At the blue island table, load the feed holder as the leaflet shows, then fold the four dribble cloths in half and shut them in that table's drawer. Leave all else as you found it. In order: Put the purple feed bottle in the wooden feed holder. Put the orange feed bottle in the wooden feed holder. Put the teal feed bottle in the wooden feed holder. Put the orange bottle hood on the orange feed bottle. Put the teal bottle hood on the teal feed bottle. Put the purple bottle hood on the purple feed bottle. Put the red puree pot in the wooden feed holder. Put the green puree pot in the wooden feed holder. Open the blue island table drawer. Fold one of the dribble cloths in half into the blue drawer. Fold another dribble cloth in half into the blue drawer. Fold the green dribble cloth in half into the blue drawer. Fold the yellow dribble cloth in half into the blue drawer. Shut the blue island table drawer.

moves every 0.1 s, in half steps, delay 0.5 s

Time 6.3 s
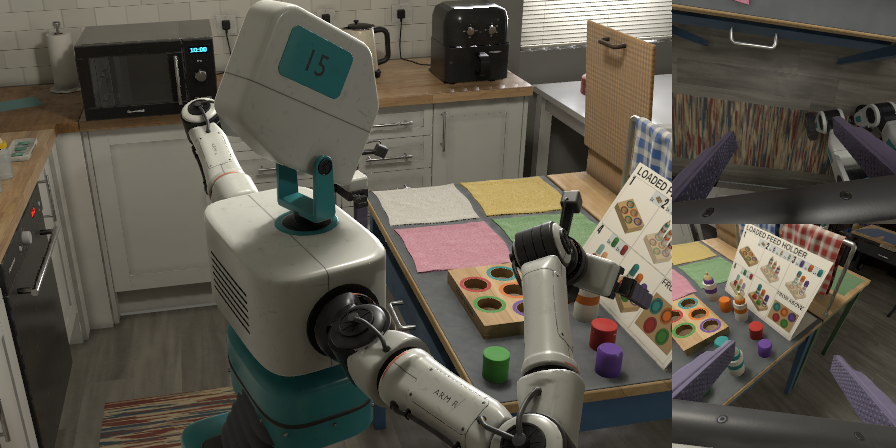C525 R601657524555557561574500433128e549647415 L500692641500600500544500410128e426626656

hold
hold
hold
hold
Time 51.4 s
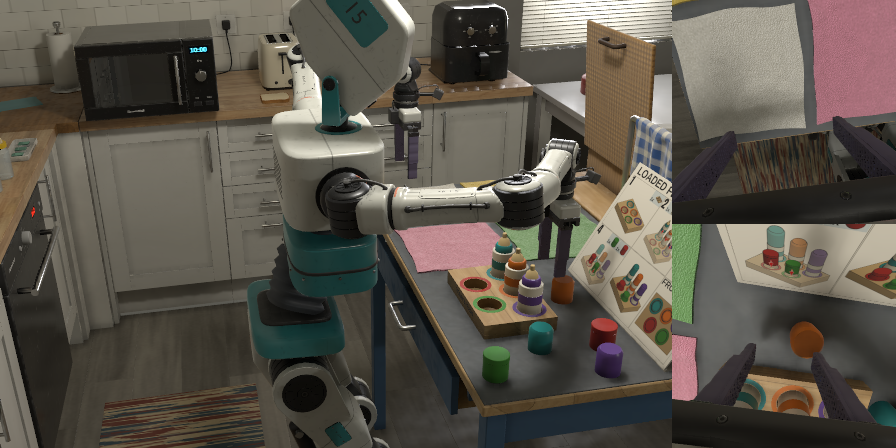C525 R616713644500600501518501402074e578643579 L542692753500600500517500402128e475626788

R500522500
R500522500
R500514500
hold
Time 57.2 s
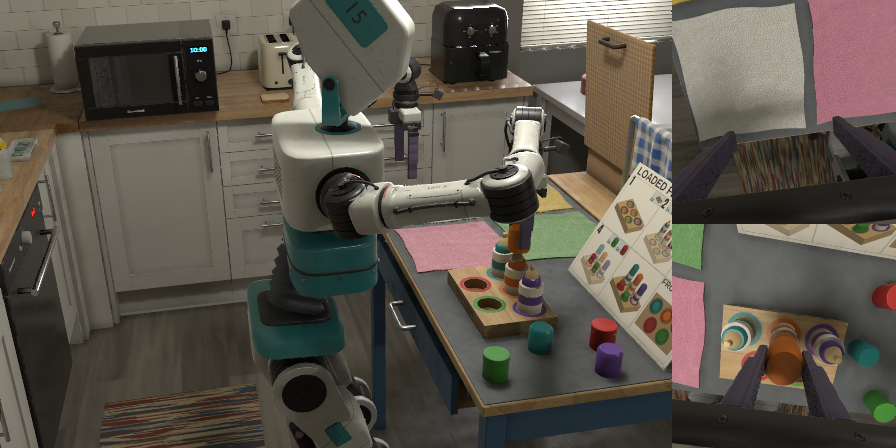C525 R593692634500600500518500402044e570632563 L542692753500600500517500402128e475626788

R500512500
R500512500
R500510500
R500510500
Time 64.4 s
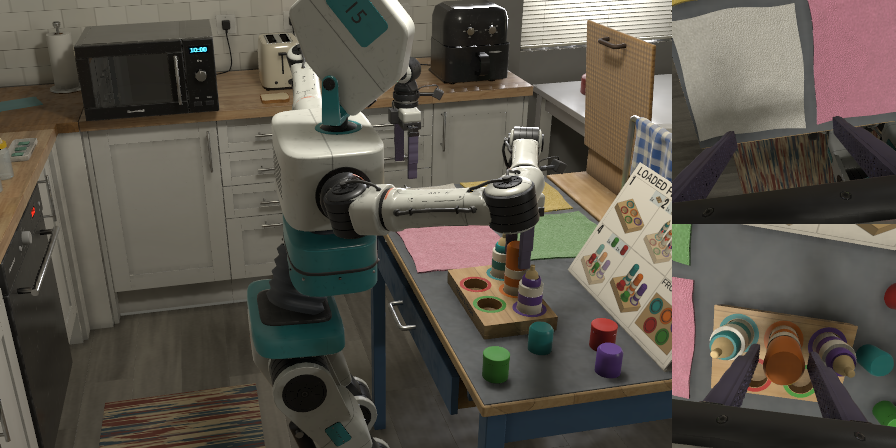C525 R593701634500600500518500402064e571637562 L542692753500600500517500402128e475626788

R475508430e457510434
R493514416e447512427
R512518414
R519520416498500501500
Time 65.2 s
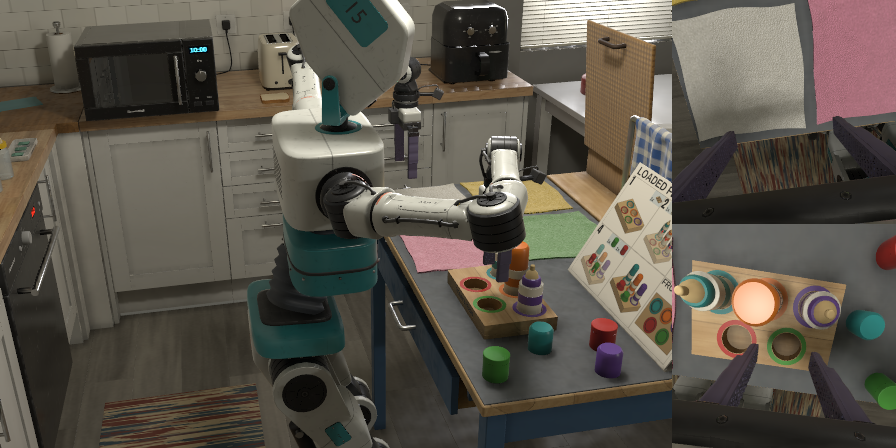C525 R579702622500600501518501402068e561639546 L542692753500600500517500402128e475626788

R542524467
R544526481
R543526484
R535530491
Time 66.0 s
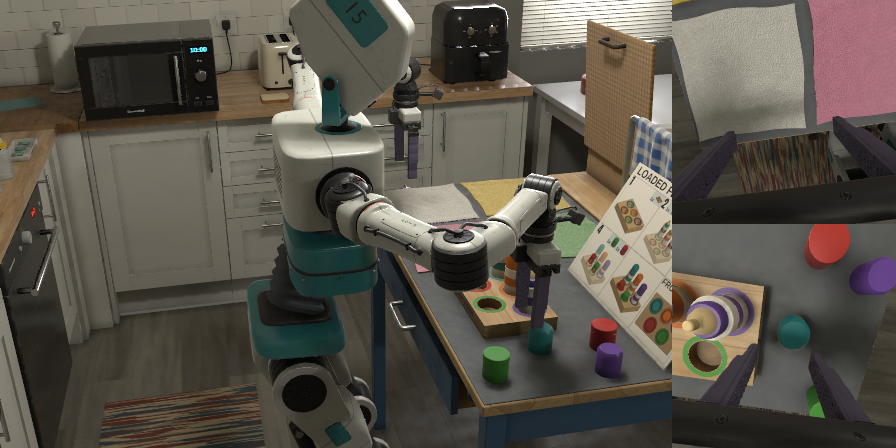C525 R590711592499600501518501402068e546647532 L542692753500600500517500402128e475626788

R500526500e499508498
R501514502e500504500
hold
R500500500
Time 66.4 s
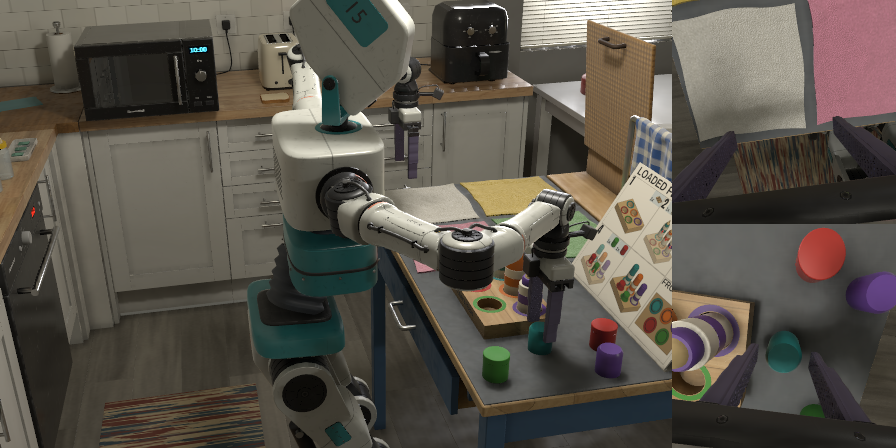C525 R597718590499600500518500402068e548648534 L542692753500600500517500402128e475626788

R500500500500500500494
hold
hold
hold
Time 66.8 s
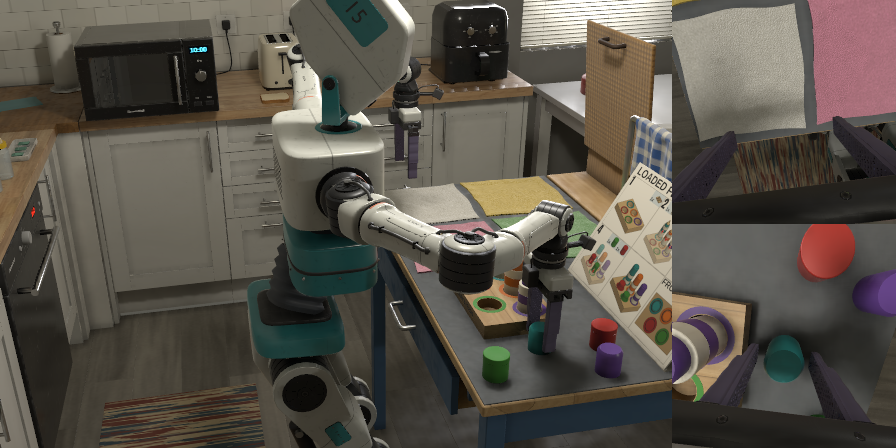C525 R597724590499600500518500402068e548649534 L542692753500600500517500402128e475625788

hold
R500500500500500500494
hold
R500500500500500500494
hold
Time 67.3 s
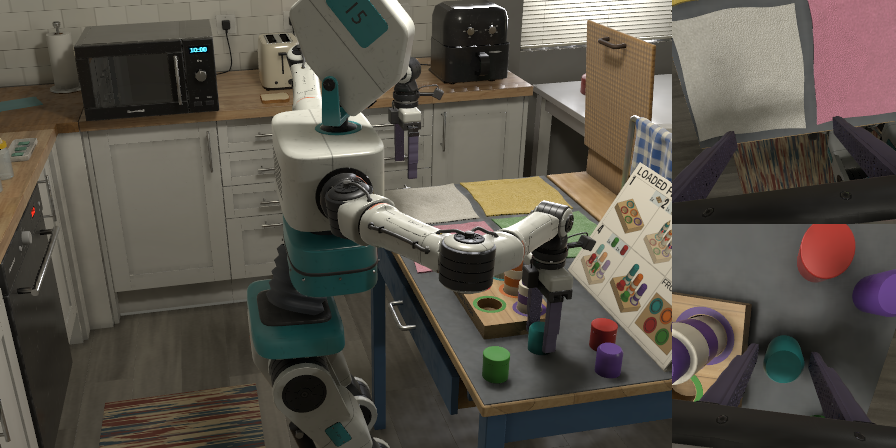C525 R597724590499600500518500402066e548649534 L542692753500600500517500402128e475626788

R500500500500500500494
hold
R500500500500500500494
hold
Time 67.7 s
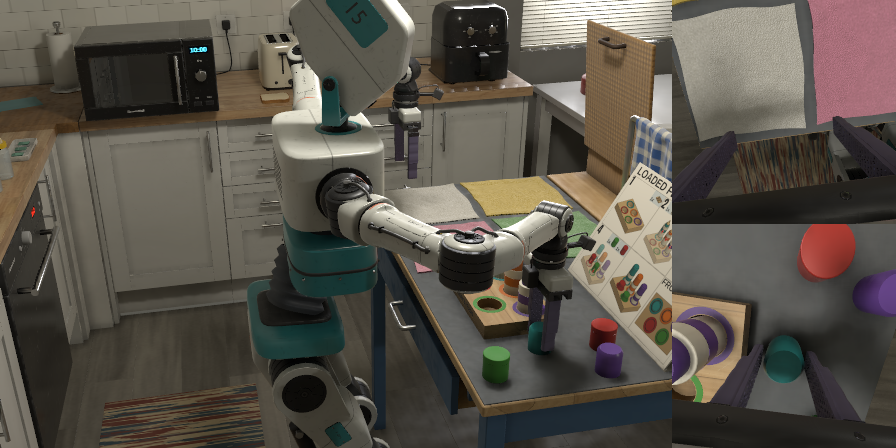C525 R597724590499600500518500402056e548649534 L542692753500600500517500402128e475626788

hold
R500500500500500500504
hold
hold
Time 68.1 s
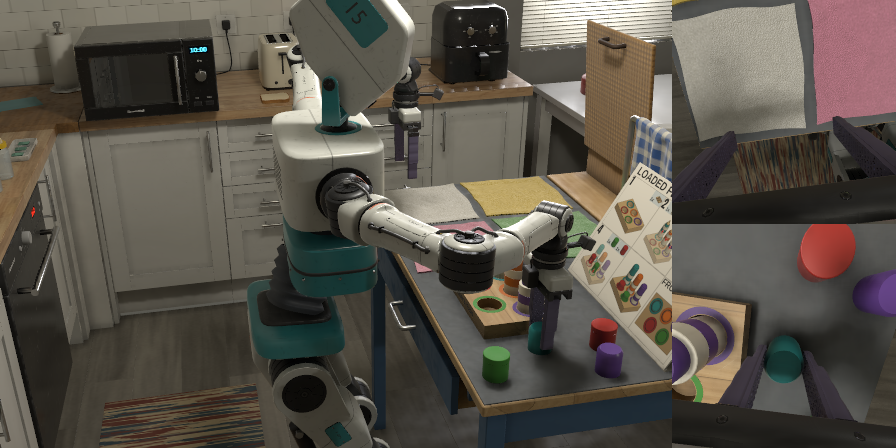C525 R597724590499600500518500402046e548649534 L542692753500600500517500402128e475626788

R499488498
R499474498
R500470500499500498500
R496468501
R482462497
R469454495
R462450493
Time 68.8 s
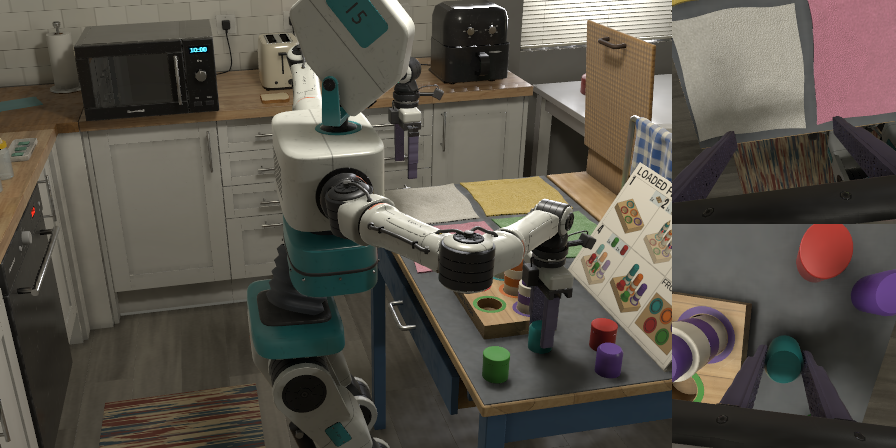C525 R597723590500600500518500402045e548649533 L542692753500600500517500402128e475626788

R461450496
R464456518
R467460540
R468462550
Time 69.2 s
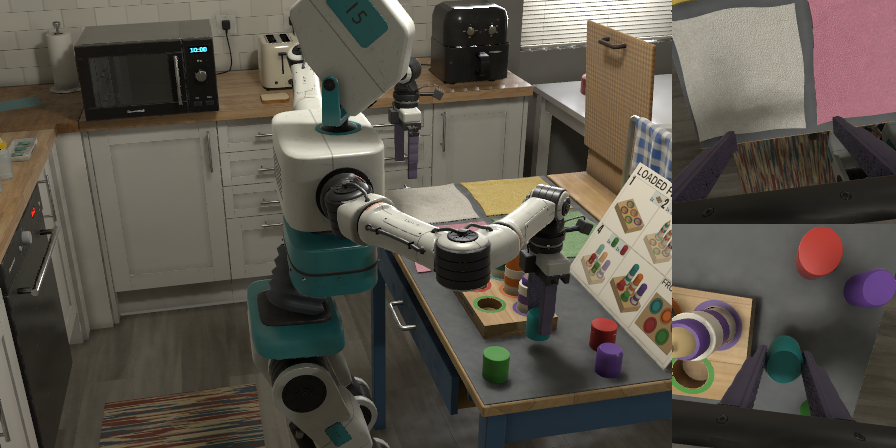C525 R594714590501600500518500402045e546647532 L542692753500600500517500402128e475626788

R470462556
R476468569e543470536
R483474583501500502500e554462550
R487478588
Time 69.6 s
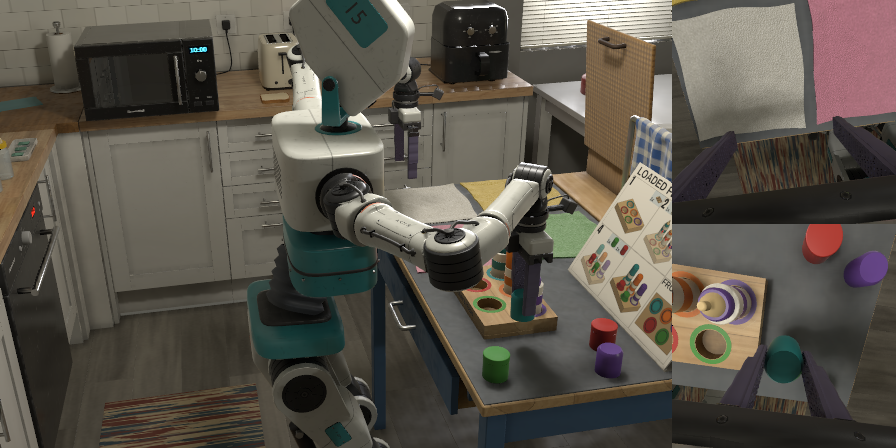C525 R586704592501600500518500402045e542645530 L542692753500600500517500402128e475626788

R487478588
R485476589
R485476589
R488476590
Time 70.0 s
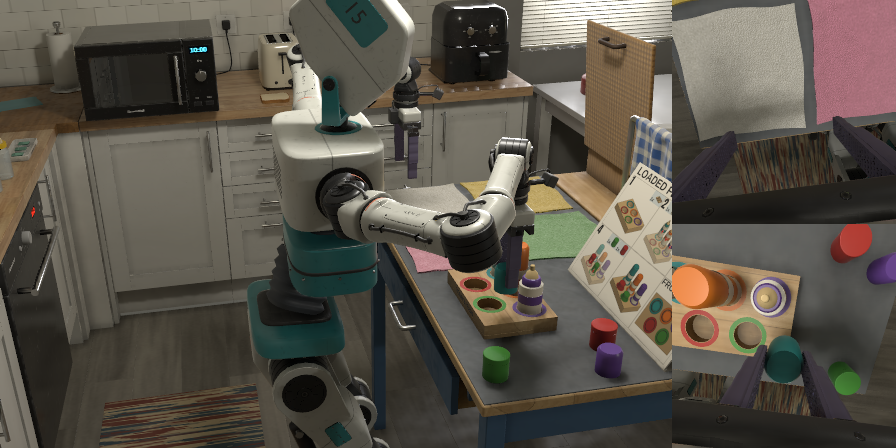C525 R580696606501600499518499402045e550640536 L542692753500600500517500402128e475625788

R491478587e533470575
R503484575e524474566
R516488560
R522492554
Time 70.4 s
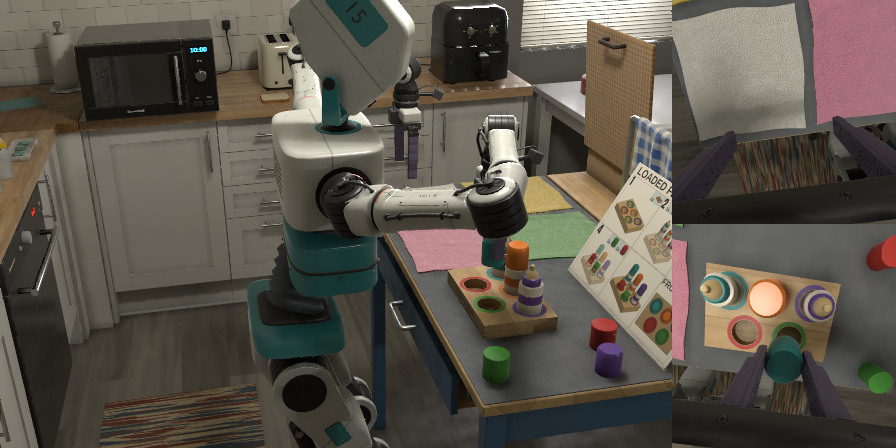C525 R577691626500600499518499402045e563633551 L542692753500600500517500402128e475625788

R523494551
R528496535
R535500516
R537504505
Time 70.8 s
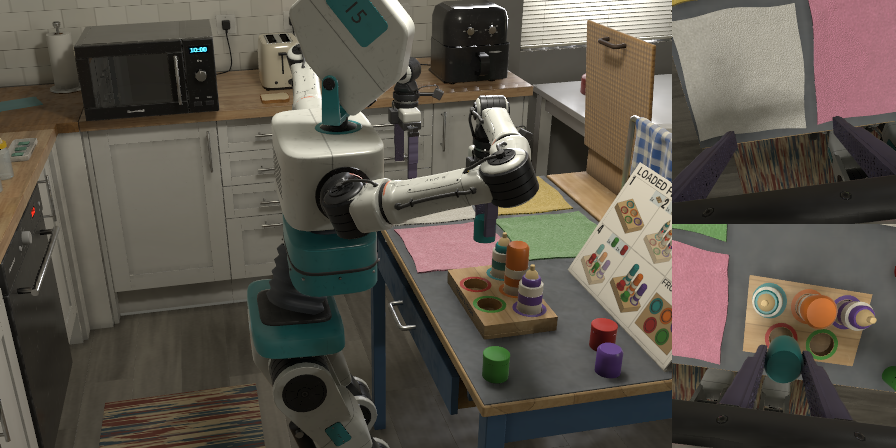C525 R576687644500600499518499402045e571627568 L542692753500600500517500402128e475625788

R537504503
R525506505
R511506503
R507506502
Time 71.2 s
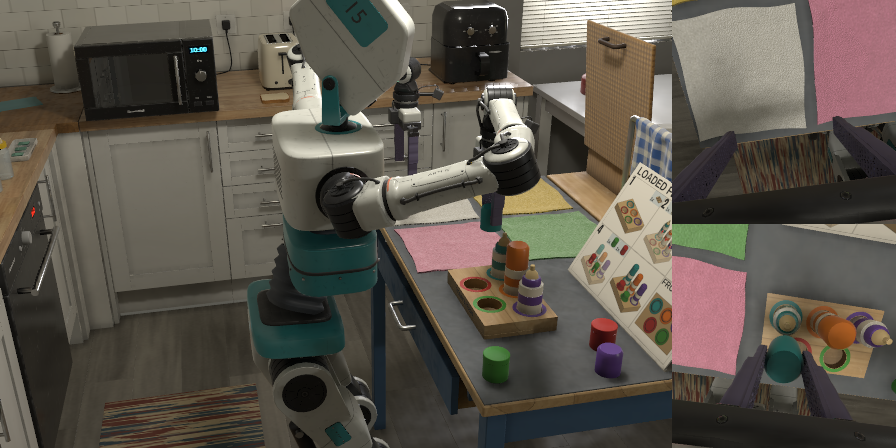C525 R582685653500600499518499402045e574626579 L542692753500600500517500402128e475625788

R506506500
hold
hold
hold
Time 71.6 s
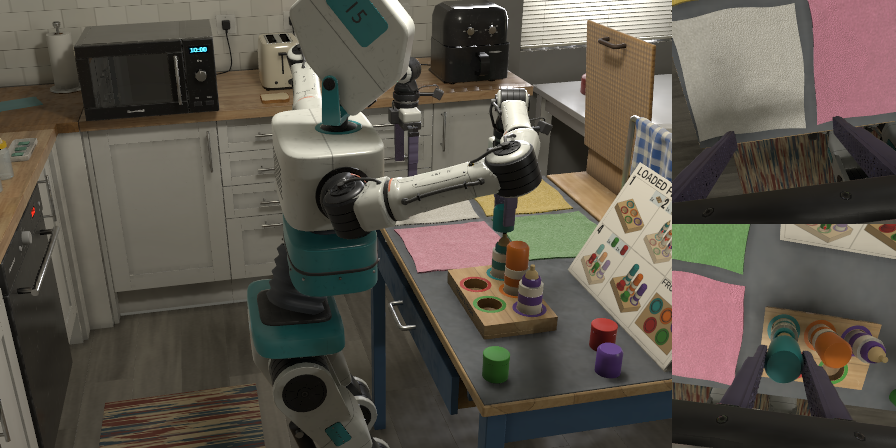C525 R589687654500600500518500402045e575627580 L542692753500600500517500402128e475625788

R501512502
R501526502
R500532500
R499528498502500499500
R499522498
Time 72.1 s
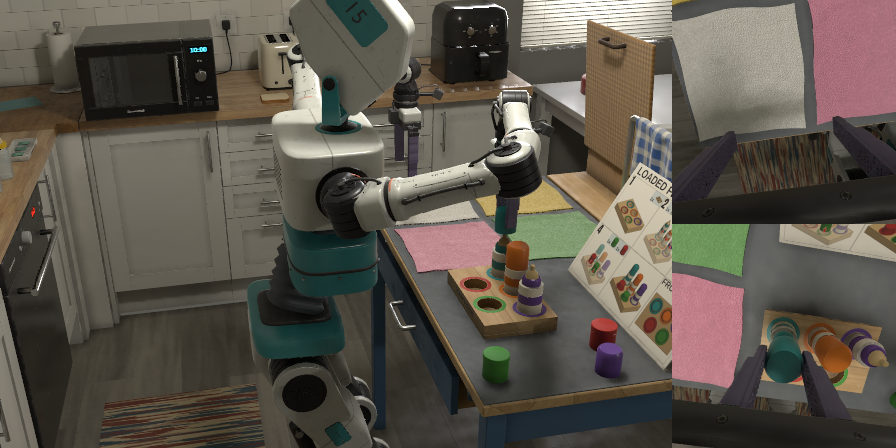C525 R590688654500600500518500402045e575628581 L542692753500600500517500402128e475625788

R500514500
R500510500e500500500
R500510500e500500500
R500510500
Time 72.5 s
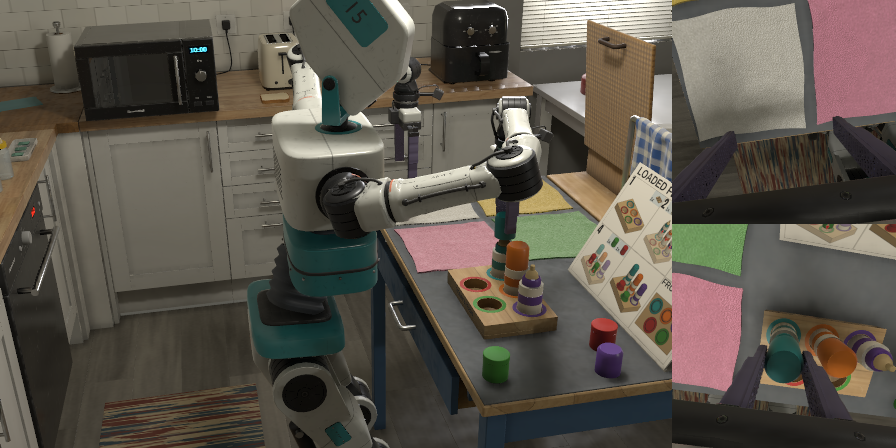C525 R590691654500600500518500402045e576630581 L542692753500600500517500402128e475626788

R500512500
R500512500
R500512500
R500510500
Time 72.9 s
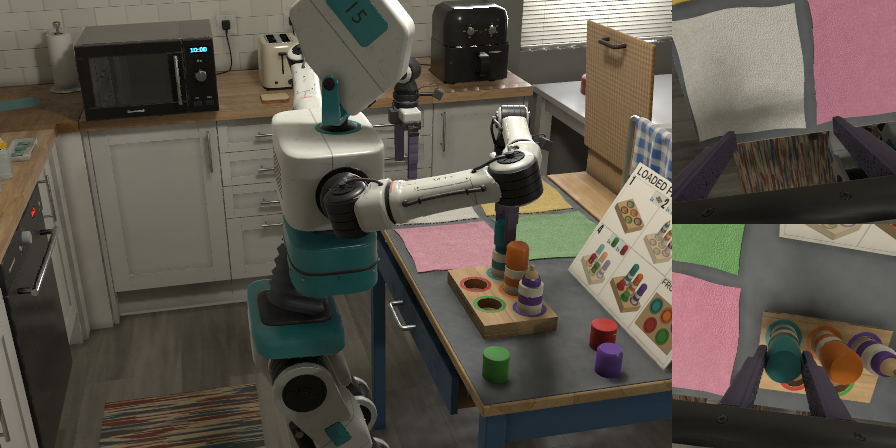C525 R590696654500600500518500402045e576632580 L542692753500600500517500402128e475625788

R502510499
R502510499
R500512500
hold
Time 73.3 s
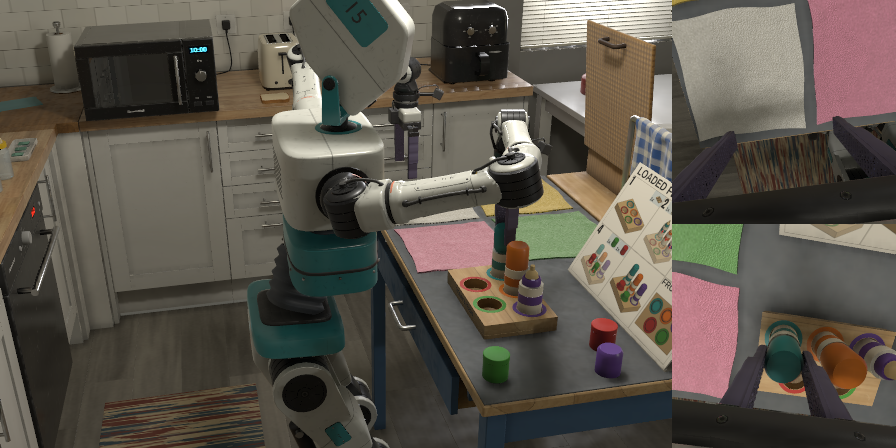C525 R590698654500600500518500402045e576633580 L542692753500600500517500402128e475625788

hold
R500508500
R500504500500500500519
R500502500
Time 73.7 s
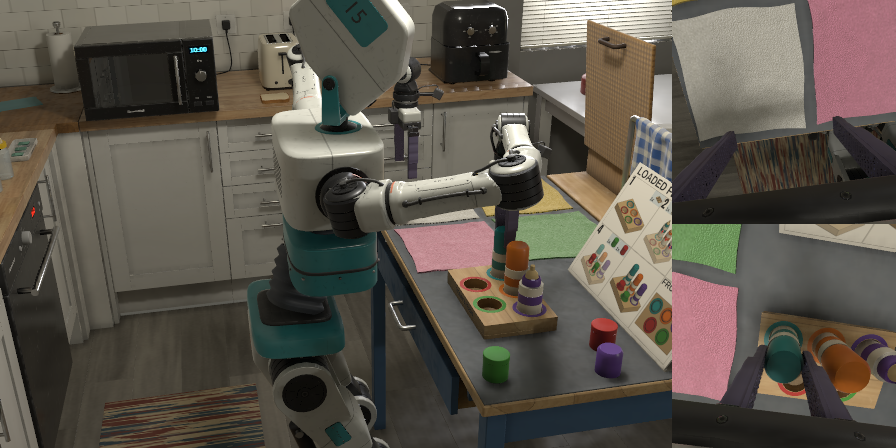C525 R590700654500600500518500402045e577634580 L542692753500600500517500402128e475625788

R500500500
hold
hold
hold
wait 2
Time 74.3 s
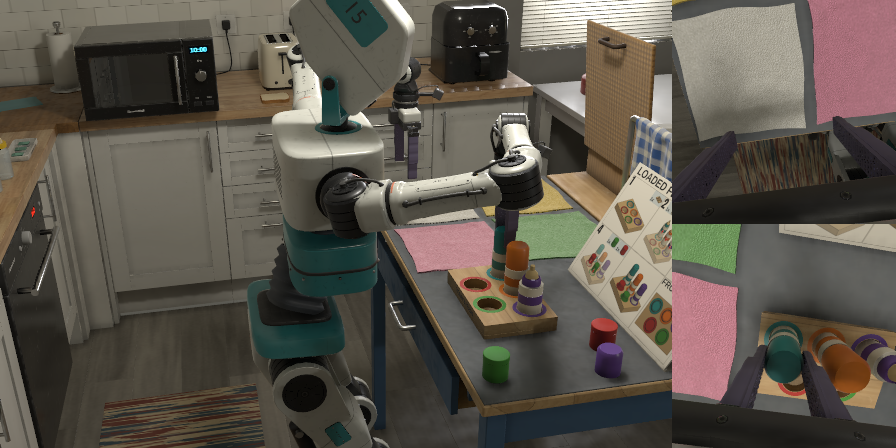C525 R590700654500600500518500402045e577634580 L542692753500600500517500402128e475626788

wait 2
R516500503
R533498506
R538498507
R536498507
R536498507499500498500
R538498500499500498504
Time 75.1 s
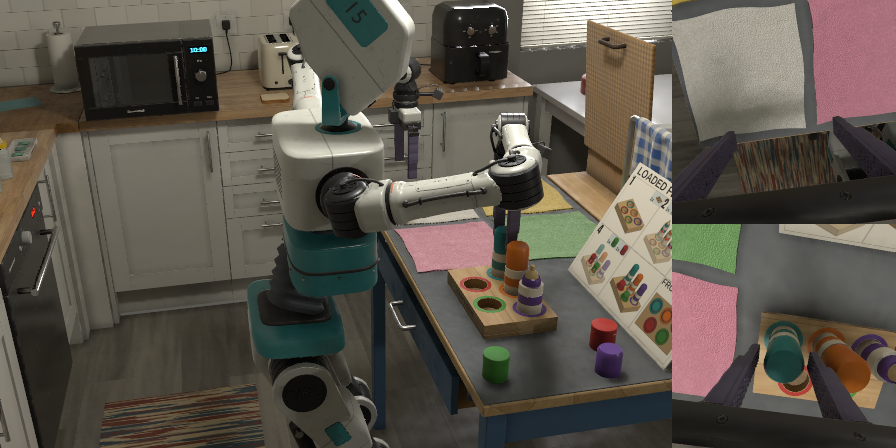C525 R590700654500600500518500402064e577634580 L542692753500600500517500402128e475625788

R548500472
R553504438e494504462
R542508417e487502441
R528508411
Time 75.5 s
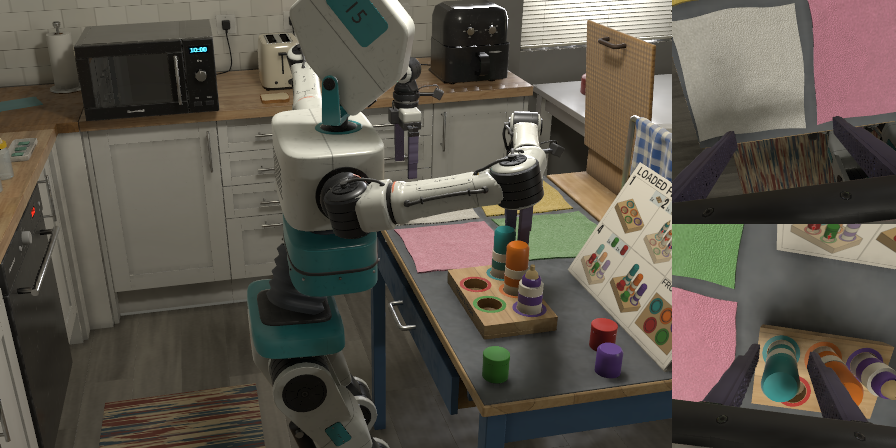C525 R596700655500600500518500402064e578635583 L542692753500600500517500402128e475625788

R521508409
R519510410
R519510410
R520510407
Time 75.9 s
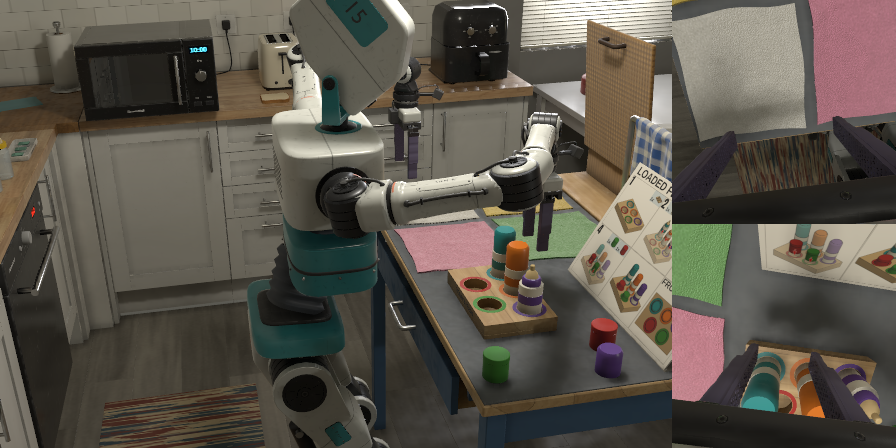C525 R607700649500600500518500402068e577635580 L542692753500600500517500402128e475625788

R520510407
R519510410
R519510410e472504459
R519510412
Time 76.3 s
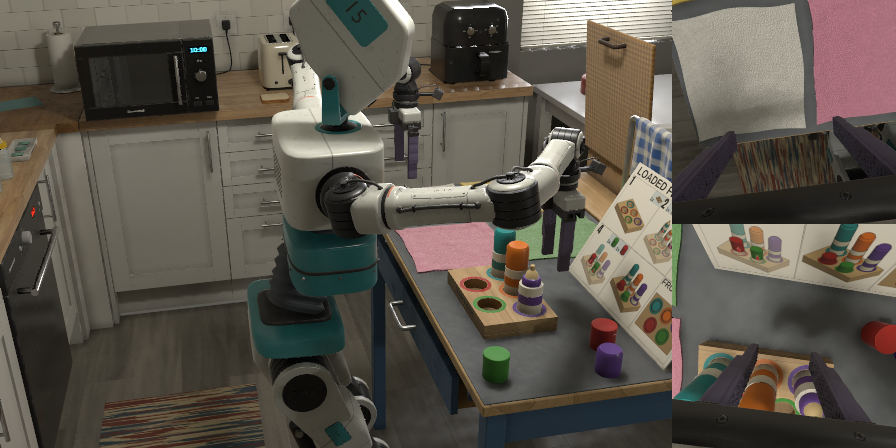C525 R613702629500600500518500402068e573638565 L542692753500600500517500402128e475625788

R517512418
R516518425
R512520429
R511518431
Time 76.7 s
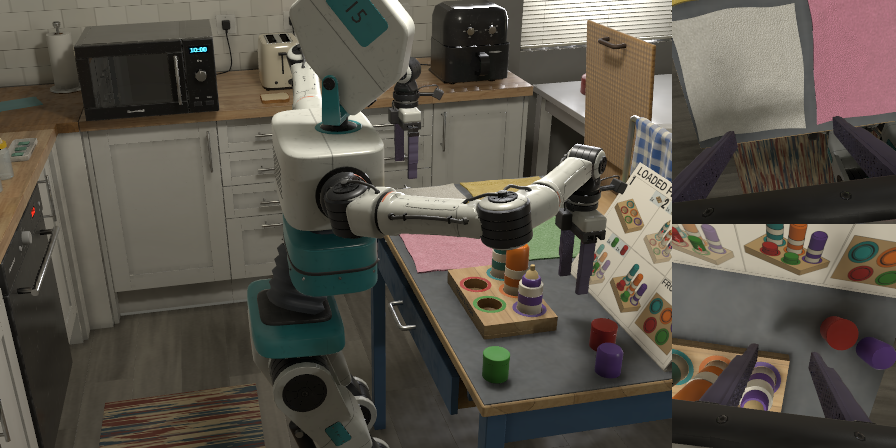C525 R617704608500600501518500402068e566641553 L542692753500600500517500402128e475625788

R513518430
R514520432
R510530446
R507538464
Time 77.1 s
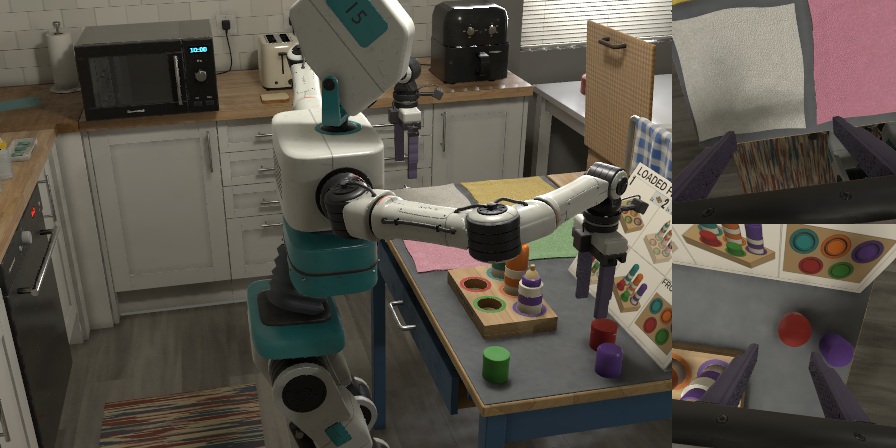C525 R621706592500600501518501402068e561643545 L542692753500600500517500402128e475626788

R503536482
R503528495
R500522500
R500522500
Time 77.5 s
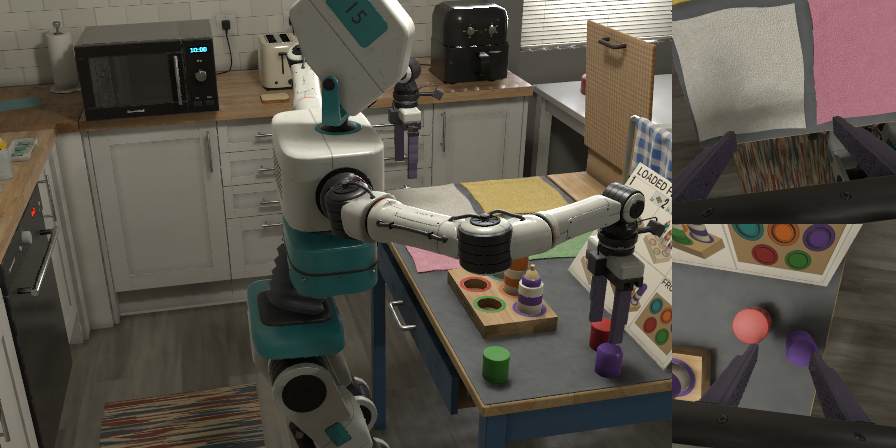C525 R624711575500600500518500402068e557645541 L542692753500600500517500402128e475626788

R500522500
R500522500e503500501
hold
hold
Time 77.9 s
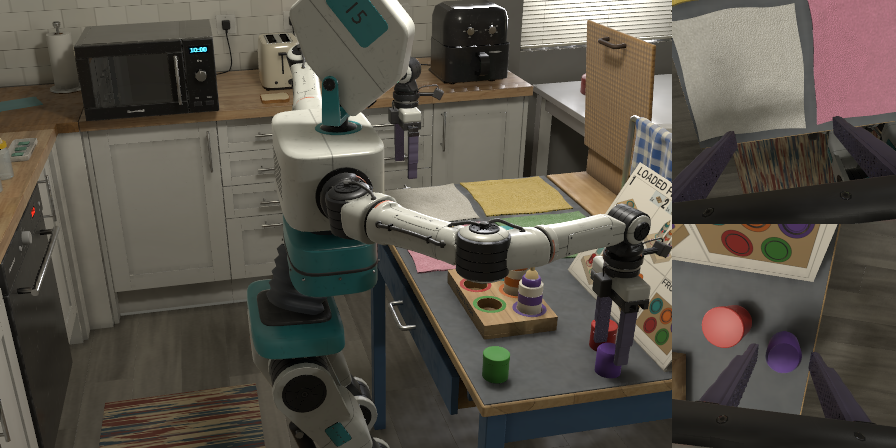C525 R625718570500600500518500402068e556648540 L542692753500600500517500402128e475626788

R500502500
R500500500500500500494
hold
hold
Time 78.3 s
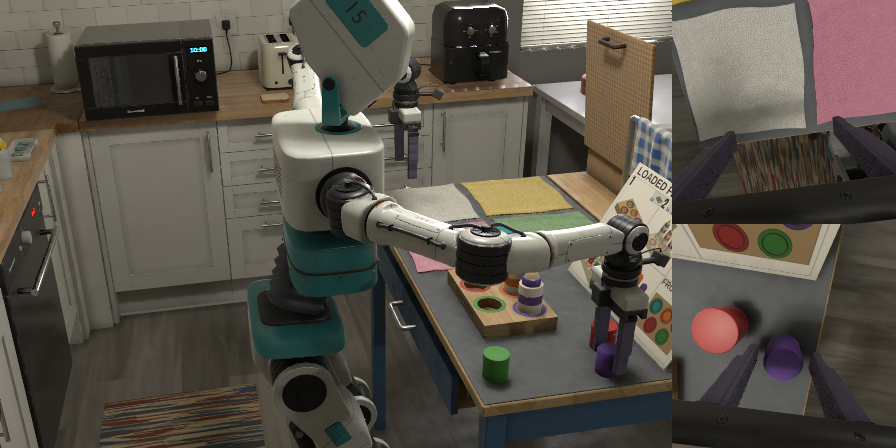C525 R625724570500600500518500402068e556649540 L542692753500600500517500402128e475625788

hold
R500500500500500500494
hold
R500500500500500500494
